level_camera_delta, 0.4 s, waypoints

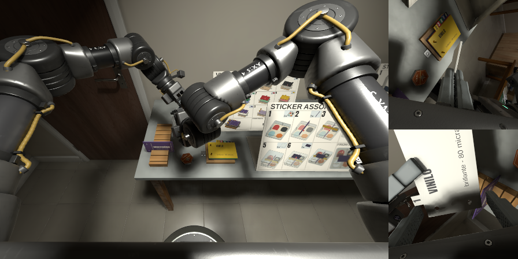R -62 422 367, -39 67 63, 26 74 -62, 99. L -20 404 426, 61 69 -38, 38 -68 -63, 2. Base. Head 0 50. Camera 617, 0 77 64, 100 0 0

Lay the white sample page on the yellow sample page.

R499500500500500500459 L500500500500500500498 B500500500
